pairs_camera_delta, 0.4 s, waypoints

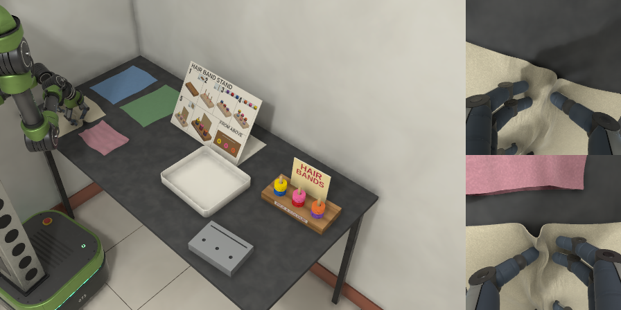R -708 -162 2241, -2 74 67, -70 47 -54, 19, tips 0 -14 140, 12 25 144, -12 18 143. L -795 -226 2309, -1 74 67, 58 -54 61, 25, tips 0 18 141, 12 -28 145, -12 -21 144. Base. Camera 2214, 0 -73 -69

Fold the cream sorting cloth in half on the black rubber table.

R: position x=+4 y=-2 z=+4 rotation rx=-0.2 ry=-0.1 rz=+0.0 grip=-2 thumb thumb_x=+0 thumb_y=-5 thumb_z=+4 index index_x=+0 index_y=-5 index_z=+1 middle middle_x=+0 middle_y=+2 middle_z=+2 | L: position x=+3 y=-1 z=+6 rotation rx=-0.7 ry=+0.0 rz=+0.1 grip=-10 thumb thumb_x=+0 thumb_y=+1 thumb_z=+3 index index_x=+0 index_y=+8 index_z=+0 middle middle_x=+0 middle_y=+1 middle_z=+1 | base forward=+0 left=+0 turn_left=+0.0
